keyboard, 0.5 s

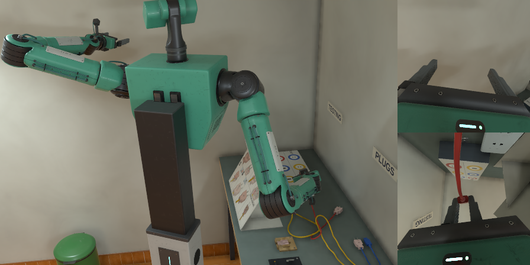R 406 984 1575, 7 38 92, -96 28 -5, 21. L -425 370 1943, 41 7 91, 88 22 -41, 110. Base. Camera 1165, -3 42 91, 100 7 0

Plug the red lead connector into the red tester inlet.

R> a30 r5 w100 k4 q19 l28 x21 L> d1 w1
